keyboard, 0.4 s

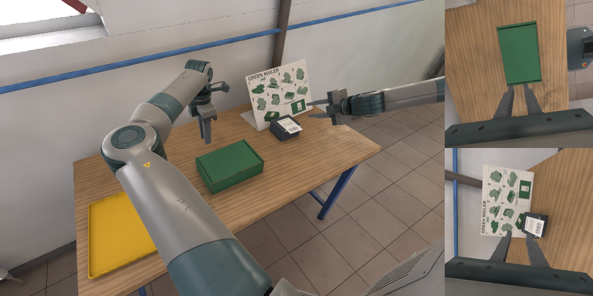R 372 531 773, -35 57 74, 24 82 -52, 40. L -80 532 604, 0 100 0, 47 0 -88, 27. Base. Camera 762, -2 70 72, 100 3 0

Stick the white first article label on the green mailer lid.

R> a1 f40 L> f40
